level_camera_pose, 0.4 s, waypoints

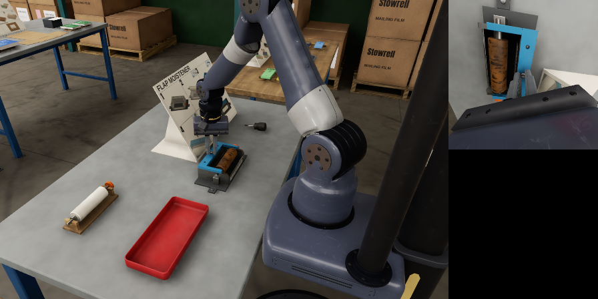R -37 615 953, 1 100 0, -100 1 -6, 10. Base. Camera 684, 1 54 84, 100 -1 0
R491654488501600500400501494010 B500500500

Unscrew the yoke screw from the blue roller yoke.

R491654488501600500403501476000
